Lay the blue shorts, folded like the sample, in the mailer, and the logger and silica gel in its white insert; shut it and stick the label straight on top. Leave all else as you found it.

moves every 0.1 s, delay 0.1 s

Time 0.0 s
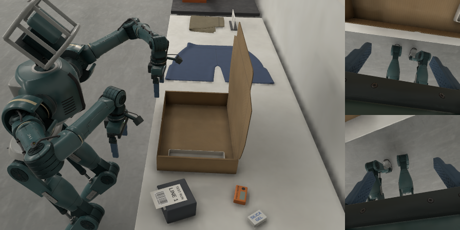C538 R453709472500600501486501401110e413666410 L487701553499600500486500401110e454658620

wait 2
B500502500
B500504500
B500506500
B499507501
B499509501
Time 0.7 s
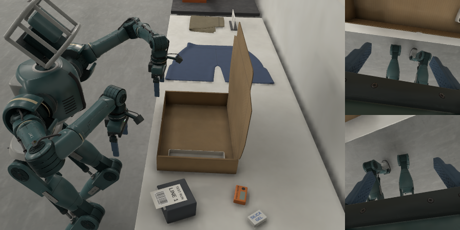C538 R453709474500600501486501401110e413666411 L487701555499600500486500401110e455658621

B499511501
B500513501
B500514501
B499516501
B499517501
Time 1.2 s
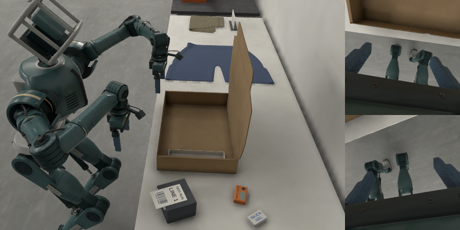C538 R454709481500600501486501401110e414666418 L488701562499600500486500401110e455658628

B499519501
B499521501
B498523501
B498524501
B499525502
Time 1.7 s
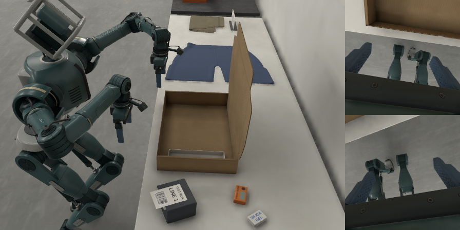C538 R455709493500600501487501401110e416666429 L488701574499600500487500401110e455658639

B499526502
B498528502
B498530502
B498531502
B498531502
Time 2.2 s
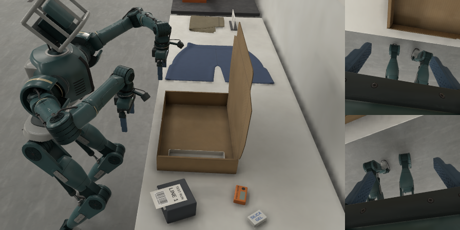C538 R457709509500600501488501401110e418666444 L489701590499600500487500401110e456658655

B498532502
B498534502
B498535502
B498536502
B498536502
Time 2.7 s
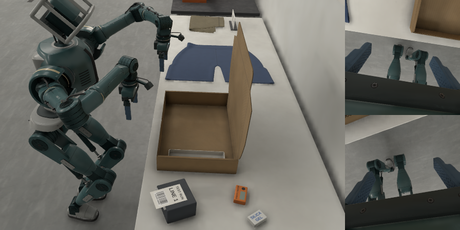C538 R458709528500600501488501401110e420666463 L491701610499600500488500401110e456658674

B498537502
B498538502
B498539503
B498539503
B498539502
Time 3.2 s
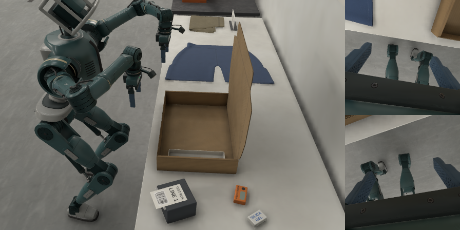C538 R460709550500600501489501401110e422666484 L492701632499600500489500401110e457658695

B498539502
B498540503
B497540503
B497540502
B498540502
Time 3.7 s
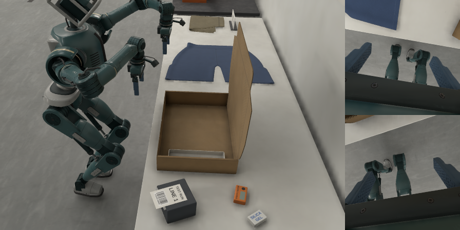C538 R462709573500600501490501400110e425666507 L493701655499600500490500401110e457658718

B498541503
B498540503
B498540502
B498540502
B497539503
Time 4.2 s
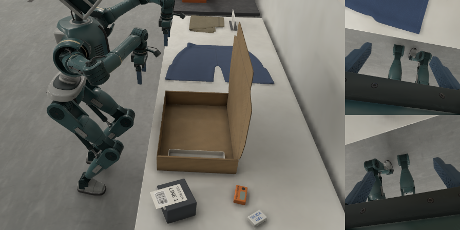C538 R463709596500600501491501400110e427666529 L493701678499600500491500400110e457658741

B497538503
B498538502
B498538502
B498537502
B498536502
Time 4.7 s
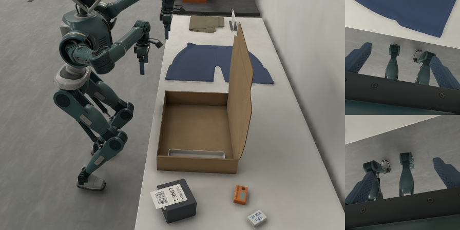C538 R465709618500600501492501400110e428666551 L494701701499600500492500400110e457658763

B498535502
B498535503
B498534503
B498532502
B498531501
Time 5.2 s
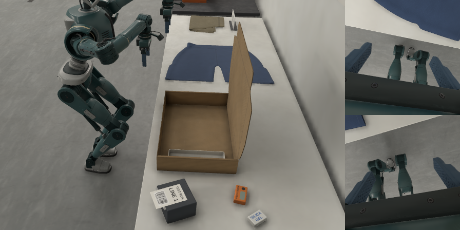C538 R465709638500600501493501400110e430666571 L494701721499600500493500400110e457658784

B498530502
B498529502
B499528502
B499526501
B499524501
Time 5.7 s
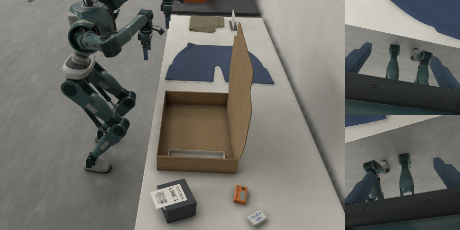C538 R466709655500600501494501400110e431666588 L494701738499600500493500400110e456658801

B498523502
B499522502
B499521501
B499519501
B499517501
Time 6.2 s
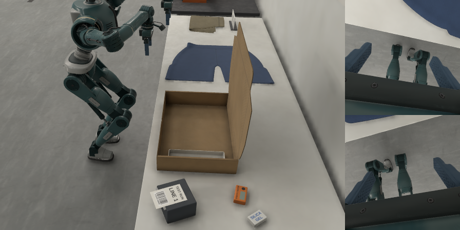C538 R467709668500600501494501400110e432666601 L494701751499600500494500400110e456658814

B499515501
B499514501
B499512501
B500510501
B500508500
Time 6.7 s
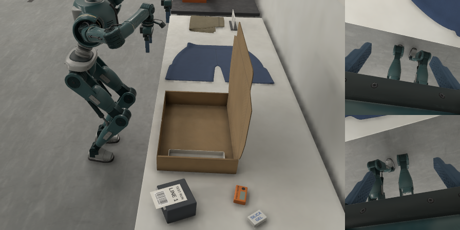C538 R467709676500600501495501400110e432666610 L494701759499600500494500400110e455658822

B500507500
B499505500
B499503500
hold
hold
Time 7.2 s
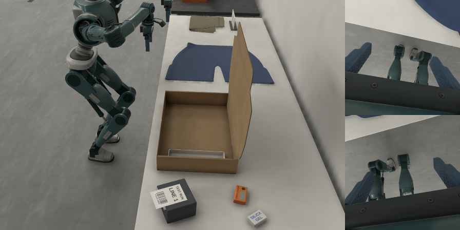C538 R466709679500600501495501400110e432666613 L493701762499600500494500400110e455658826

R502502499500507500495 L503503500500493500495
R504504498500514500490 L505505501500485500490
R507506496500517500500 L508508502500483500500
R508507495500518500495 L509510502500483500495
R508508495500517500500 L511511502500483500500
